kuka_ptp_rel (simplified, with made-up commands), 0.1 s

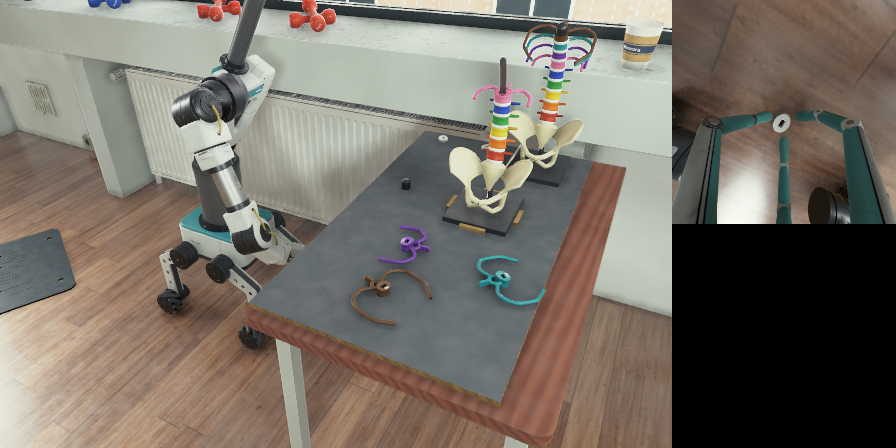R joints 55 10 -105 61 -150 50 -4, 297 16 23, 0 -1 -100, -1 -100 1, 42, tips 0 -27 200, 24 14 199, -24 14 200. Torso joints 38. Base. Camera 1208 -1212 1451, -43 71 -55, 87 49 -4

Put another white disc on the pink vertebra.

PTP_REL {A1 -0.10, A2 -0.11, A3 0.01, A4 -0.33, A5 0.00, A6 -0.20, A7 -0.09}
GRIP(42.0)
